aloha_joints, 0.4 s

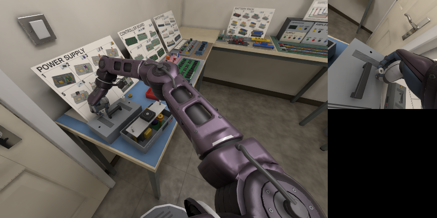R joints 94 12 -108 43 142 -74 -82, 584 -5 77, 0 0 -100, -23 97 0, 12, tips 12 26 104, 20 50 105, 6 51 105, -9 34 55, -18 33 50. Torso joints 600. Base. Head -31 46. Camera 121 -43 482, 60 -36 -72, -51 -86 0
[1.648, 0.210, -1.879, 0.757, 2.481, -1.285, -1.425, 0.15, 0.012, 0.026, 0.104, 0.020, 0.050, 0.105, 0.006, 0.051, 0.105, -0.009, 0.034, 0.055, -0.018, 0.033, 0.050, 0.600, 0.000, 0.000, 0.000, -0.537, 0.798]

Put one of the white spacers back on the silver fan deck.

[1.668, 0.217, -1.871, 0.771, 2.479, -1.296, -1.406, 0.00, 0.014, 0.037, 0.101, 0.019, 0.046, 0.103, 0.005, 0.044, 0.103, -0.009, 0.034, 0.051, -0.017, 0.033, 0.047, 0.600, 0.000, 0.000, 0.000, -0.537, 0.798]
